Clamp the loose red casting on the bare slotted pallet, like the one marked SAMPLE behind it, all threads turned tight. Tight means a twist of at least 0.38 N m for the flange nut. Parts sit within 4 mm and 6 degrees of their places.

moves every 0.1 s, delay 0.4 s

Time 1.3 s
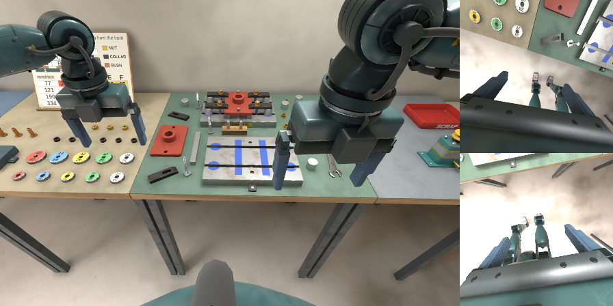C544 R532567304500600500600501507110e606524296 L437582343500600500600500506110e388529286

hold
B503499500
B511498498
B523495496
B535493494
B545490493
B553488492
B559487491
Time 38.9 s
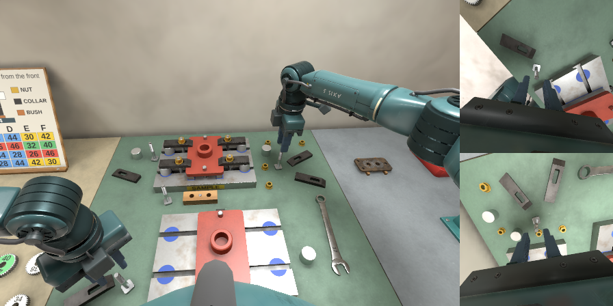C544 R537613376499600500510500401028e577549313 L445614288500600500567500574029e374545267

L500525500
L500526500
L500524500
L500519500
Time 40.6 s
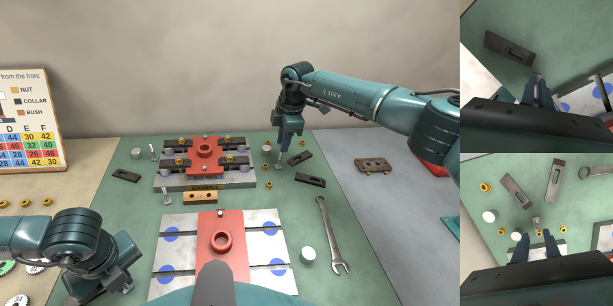C544 R536613376499600501510501401028e577549313 L445631288500600500567500574009e375553268

L501479500500499500500
L504473501500493500500
L506473502500485500500
L509480504500477500500
L512488505500472500500
L513494505500470500500
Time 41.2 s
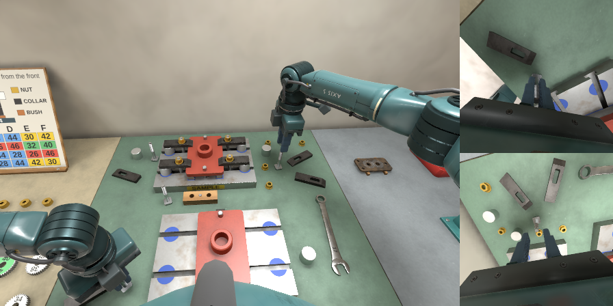C544 R536613376499600501510501401028e577549313 L445627288500600500567500574009e375551268

L513498504500470500500
L512504504500471500500
L511510504500474499500e508507510
L507515503500482499500
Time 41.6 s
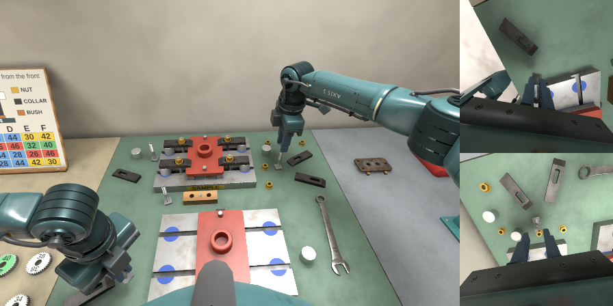C544 R536613376499600501510501401028e577549313 L449618289500600500542500591009e376549271

L503518502500491500500
L501518500
L500514500
L500508500
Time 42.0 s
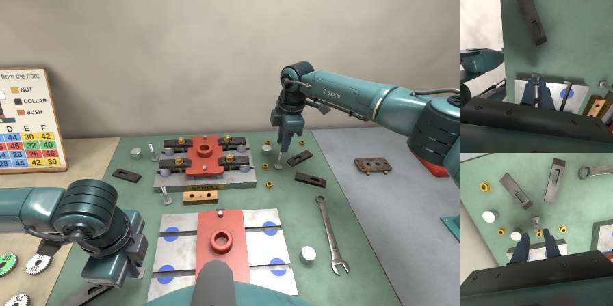C544 R536613376499600501510501401028e577549313 L454620291500600500501500600009e380552276

hold
hold
hold
hold
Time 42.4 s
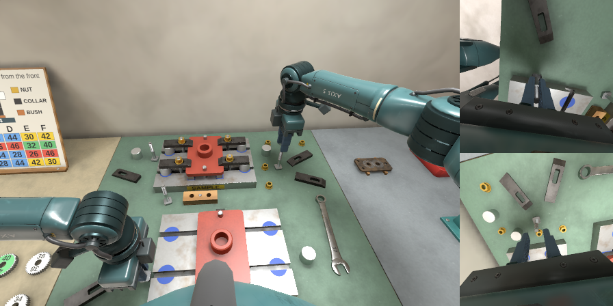C544 R536613376499600501510501401028e577549313 L455627291500600500493500600009e382556277

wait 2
L501500500
L502500500
L503500500
L503500500
L502501500
L501502500
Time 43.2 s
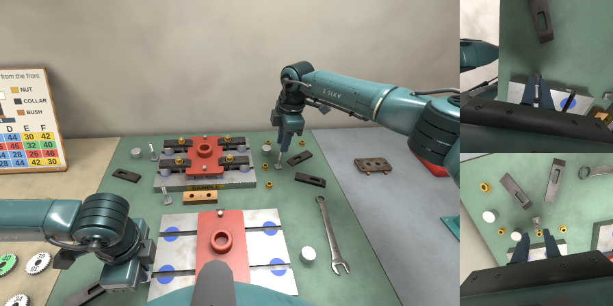C544 R537613376499600501510501401028e577549313 L455627291500600500493500600009e382556277

L502502500500499500500
L503501500
L505500500
L506500500
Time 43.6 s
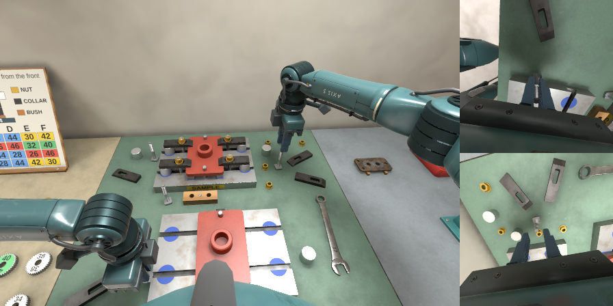C544 R537613376499600501510501401028e577549313 L456628291500600500493500600009e383556278

hold
L502500501
hold
hold
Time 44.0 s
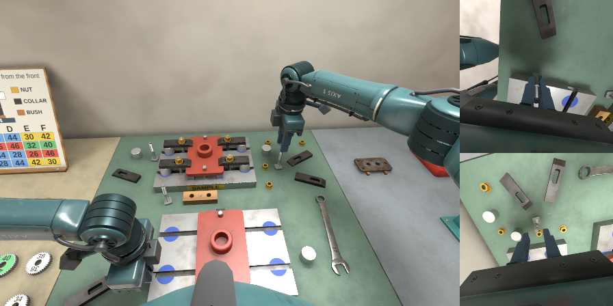C544 R536613376499600501510501401028e577549313 L457628291499600500492500600009e384557279

L500500500
L505500500
L513500501
L520500501
L523500501
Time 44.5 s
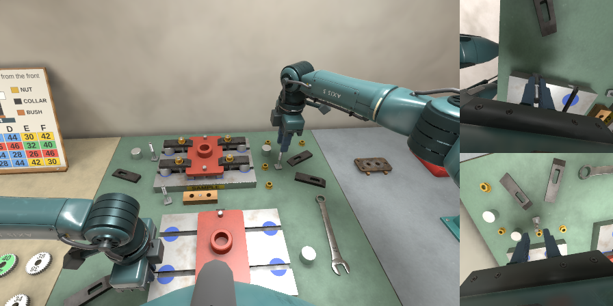C544 R536613376499600501510501401028e577549313 L458628291499600500492500600009e385557280

L524500502
L524500502
L524500501
L522500501
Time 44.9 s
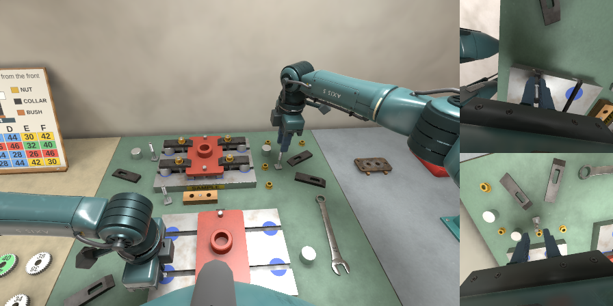C544 R536613376499600501510501401028e577549313 L464628292499600500492500600009e389559284

L516500501
hold
L502500500
L500500500
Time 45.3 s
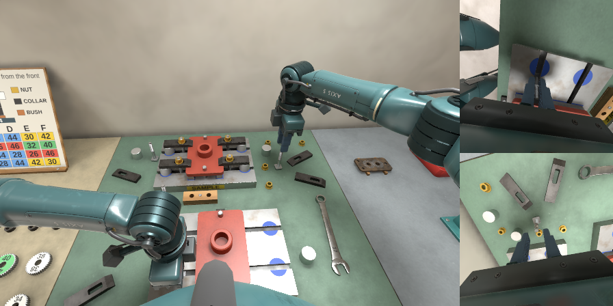C544 R536613376499600501510501401028e577549313 L474628292499600500492500600009e398562291

hold
R500504500 L500500500500500500511
R501512499
R501519499 L500494500e499494502
R501524500 L500484500e499488504
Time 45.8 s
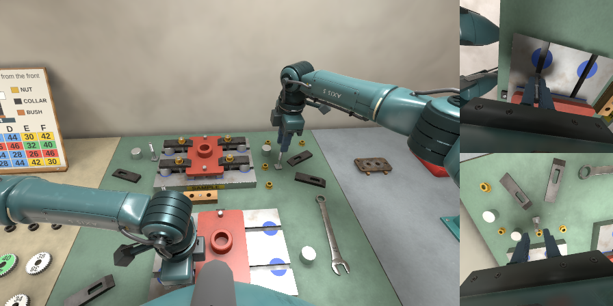C544 R536613376499600501510501401028e577549313 L478628293499600500492500600009e402563293

R500526500 L500476500
R500526500 L500472500
R500522500 L499470503500500500508
R500516500 L498469506500499500500
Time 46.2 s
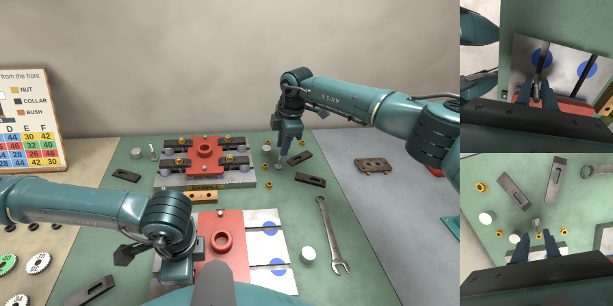C544 R537617376499600501510501401028e577551313 L477627293499600500492500600020e402562294

R500509500500500500472 L493473517500497500500
L486481533500495500500
R499501500 L480491545500493500500
L478500549500492500500
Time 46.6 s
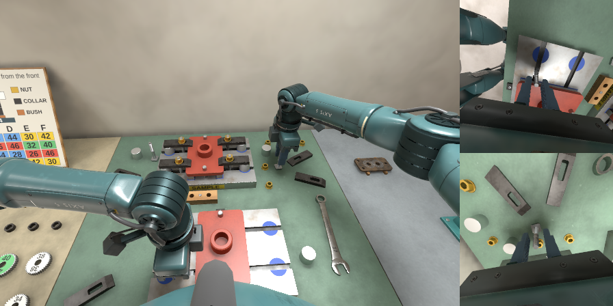C544 R537628376499600501510501401028e574556312 L477615293499600500492500600023e402556295

R500500500 L478506549500492500500
L478509549500492500500
L478510550500492500500
L479510549501492500500
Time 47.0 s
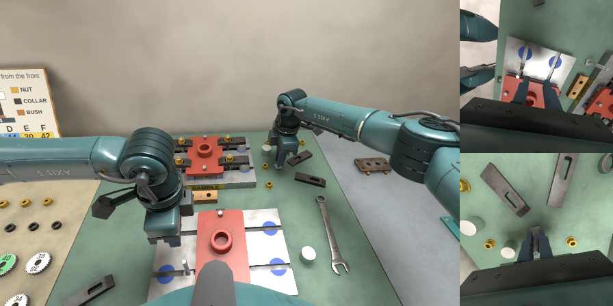C544 R537630376499600501510501401010e573557312 L472607305500600500486500599028e397550294

L481509544501493500500
L484508536501494500500
L490506523500496500500
L496503510
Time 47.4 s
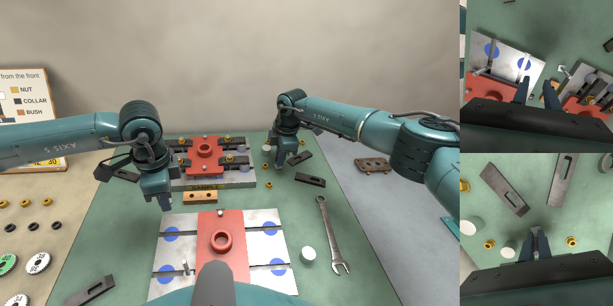C544 R537630376499600500510501401009e573557312 L463610326500600499474501596028e395551292

hold
L500500500501500500500
hold
R500495500
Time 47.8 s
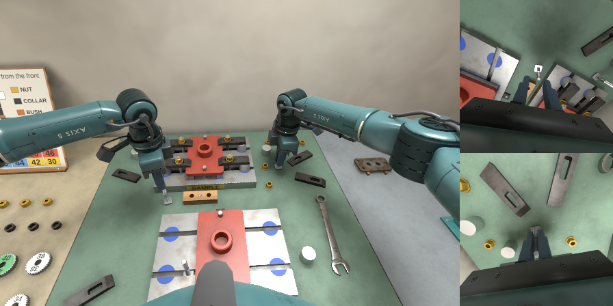C544 R537630376499600500510501401009e573557312 L456613341500600499465501594028e398552293

R500485500
R500475496
R499469488500501500500
R499470476
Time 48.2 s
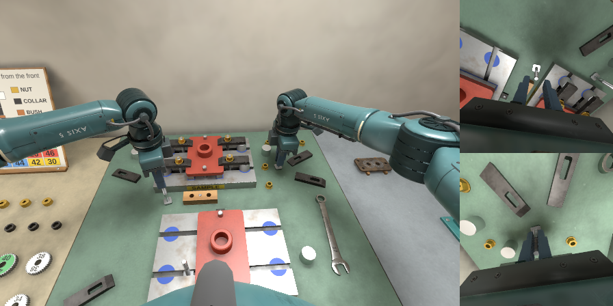C544 R537630376499600501510501401009e573557312 L456613342500600500465500594028e398552293

R498477462500501500500
R497485452499502500500
R497491448
R497495448499502501500
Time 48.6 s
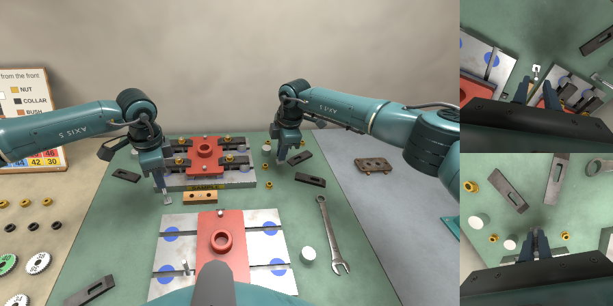C544 R537621374499600501510501400009e578553312 L456613342500600500465500594028e398552293

R497498448e524495486
R496501447499502500500
R496503447
R496511450499501500500
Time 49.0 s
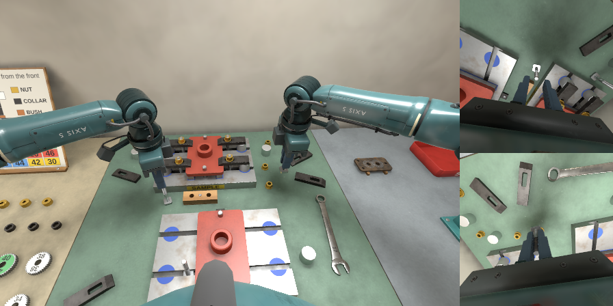C544 R536613356499600501508501400009e593549306 L456613342500600500465500594028e397552293

R497518455499501500500
R498522467
R499521483500501500500
R500519495
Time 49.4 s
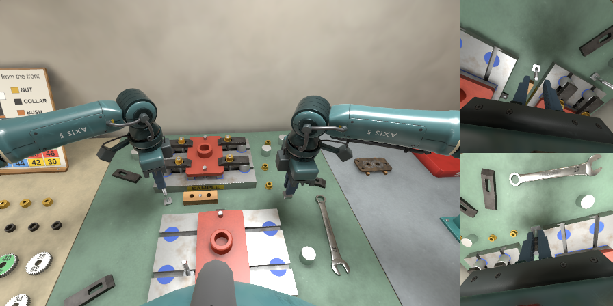C544 R535614333499600501505501400009e603548301 L456614342500600500465500594028e398552293

R500517499
R500512500
hold
hold
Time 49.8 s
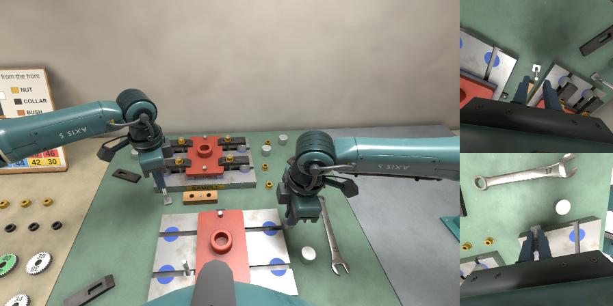C544 R534622319499600500504500400009e605552298 L456614342500600500465500594028e398552293

hold
hold
hold
hold
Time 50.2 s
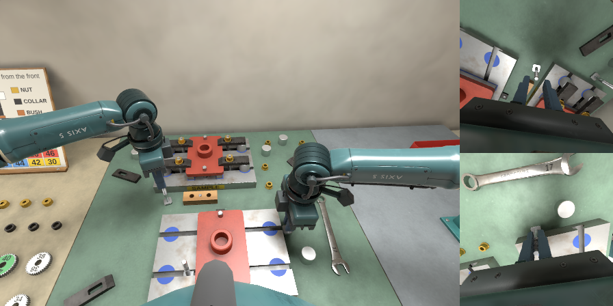C544 R534627319499600500503500400009e605555297 L456614342500600500465500594028e398552293

hold
R499500500
R498500500
R497500499499500500500
R497500499
R498501500
hold
R498501500
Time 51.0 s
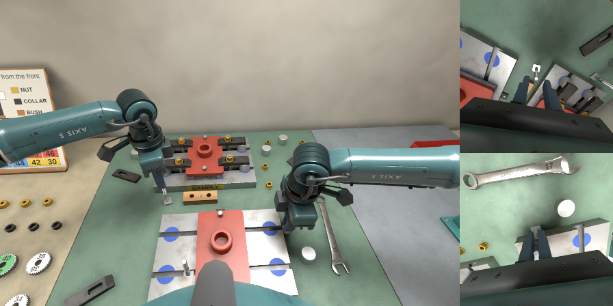C544 R533627319499600500504500400009e604555298 L456614342500600500465500594028e398552293

R497501500
R496500500
R495500500
R495500500
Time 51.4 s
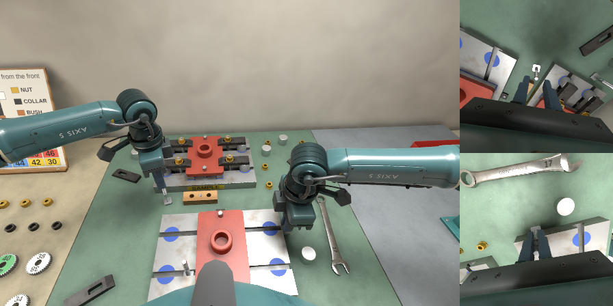C544 R533627319499600499504499400009e604555298 L456614342500600500465500594028e398552293

hold
hold
hold
R491500499
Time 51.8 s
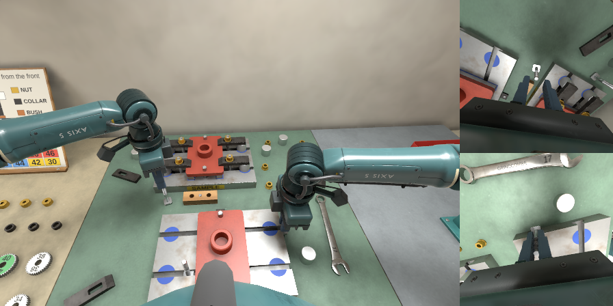C544 R531627319499600499503499400009e602555299 L456614342500600500465500594028e398552293

R482500499
R477500499
R476500499
R476500498
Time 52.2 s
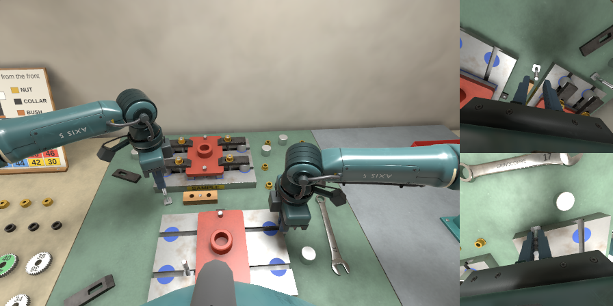C544 R530627319499600499504499400009e602555299 L456614342500600500465500594028e398552293

R476500498e480501511
R477500498e480501510
R480500499e483501508
R488500499501500501500
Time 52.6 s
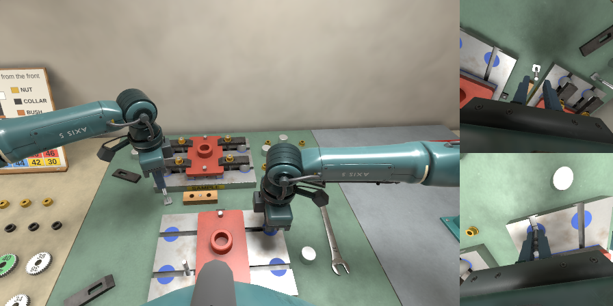C544 R521627318499600499504499400009e595557304 L456614342500600500465500594028e398552293

R496500500
hold
hold
R500500500500500500511 L500508500
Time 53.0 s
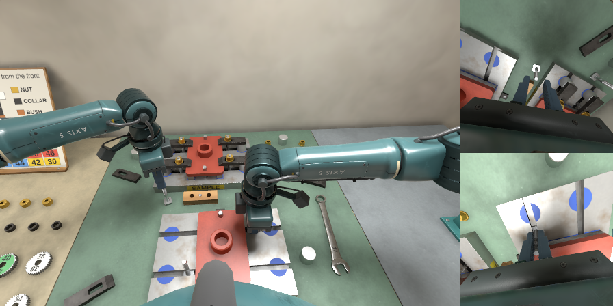C544 R512627317499600499504499400009e586558308 L456613342500600500465500594028e398552293

R500498500 L500516500
R500490500 L500523500
R500480500 L500525500
R500475500 L500526500
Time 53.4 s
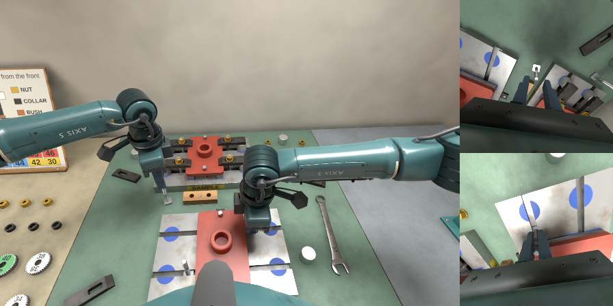C544 R511627317498600500503500400009e586558308 L456614342500600500465500594028e398552293

R501472500 L500524500
R502471500 L500519500
R507470499500498500500 L500513500500500500472
R521472495500494500500 L500506500
